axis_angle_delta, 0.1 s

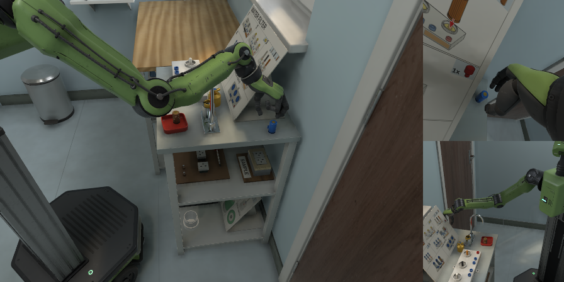R 532 -556 86, -1 -9 -100, 41 -91 8, 40, tips 15 19 124, 24 74 125, 6 74 125, -10 40 66. Base. Camera -195 -845 664, 59 42 -68, 59 -81 1

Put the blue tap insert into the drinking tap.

position: 0.1 0.0 -0.1; rotation: -0.72 -0.23 0.65 0.1; gripper: 4.0; thumb: 0.0 0.0 0.0; index: 0.0 0.1 0.0; ring: 0.0 0.0 0.0
base: 0.0 0.0 0.0
